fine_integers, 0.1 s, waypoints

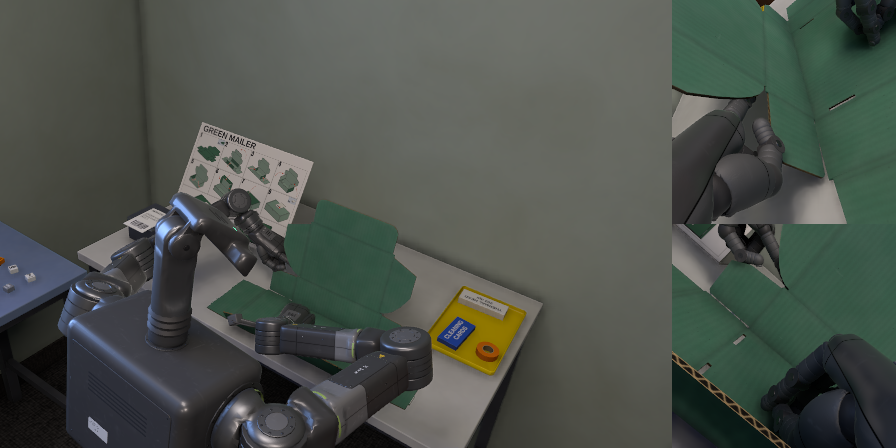R 487 86 15, 39 12 -91, 88 26 40, 0, tips 16 47 118, 27 51 126, 4 45 122, -10 41 60, -22 40 55. L 610 266 33, 4 -13 -99, -27 95 -13, 0, tips 31 -87 78, 21 -148 91, 6 -40 64, -10 -38 59, -21 -38 55. Base. Camera -412 -587 1016, 72 47 -52, 60 -80 10
48720,8611,1473,17028,22914,4847,0,1552,4723,11753,2676,5060,12585,418,4491,12183,-993,4109,6034,-2174,4043,5460,61017,26559,3302,-4277,30876,-2019,0,3051,-8720,7790,2085,-14787,9092,559,-4019,6418,-1021,-3817,5855,-2126,-3770,5487,0,0,0

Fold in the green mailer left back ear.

48780,8401,259,17135,22987,4666,84,1092,4254,11969,2649,5029,12604,328,5043,12646,-1001,4103,6035,-2140,4046,5471,61000,27486,1292,-5249,30804,-1448,0,3031,-7825,8680,2865,-14243,9906,562,-3939,6494,-1020,-3756,5936,-2051,-3759,5492,-3,-23,-10
